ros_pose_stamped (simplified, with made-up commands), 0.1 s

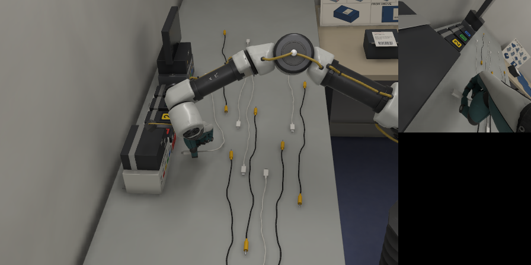R 431 -606 888, -4 4 -100, -64 -77 0, 0, tips 17 38 107, 19 52 108, 7 45 63, -10 43 56, -22 41 51. Base. Camera 949 356 1815, -38 -69 -62, -84 54 -8
pose: {position: {x: 0.4312, y: -0.6063, z: 0.8880}, orientation: {x: -0.941, y: 0.338, z: 0.026, w: 0.011}}
gripper: {position: 0.0000}
thumb: {thumb_x: 0.0167, thumb_y: 0.0382, thumb_z: 0.1068}
index: {index_x: 0.0193, index_y: 0.0516, index_z: 0.1082}
middle: {middle_x: 0.0067, middle_y: 0.0453, middle_z: 0.0632}
ring: {ring_x: -0.0101, ring_y: 0.0428, ring_z: 0.0563}
little: {little_x: -0.0220, little_y: 0.0413, little_z: 0.0514}
base: {forward: 0.0000, left: 0.0000, turn_left: 0.000}

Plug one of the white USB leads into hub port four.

pose: {position: {x: 0.4393, y: -0.6180, z: 0.8901}, orientation: {x: -0.930, y: 0.367, z: 0.034, w: 0.002}}
thumb: {thumb_x: 0.0199, thumb_y: 0.0535, thumb_z: 0.0974}
index: {index_x: 0.0224, index_y: 0.0381, index_z: 0.0987}
middle: {middle_x: 0.0067, middle_y: 0.0448, middle_z: 0.0635}
ring: {ring_x: -0.0102, ring_y: 0.0429, ring_z: 0.0566}
little: {little_x: -0.0214, little_y: 0.0415, little_z: 0.0519}
base: {forward: -0.0001, left: 0.0000, turn_left: 0.000}
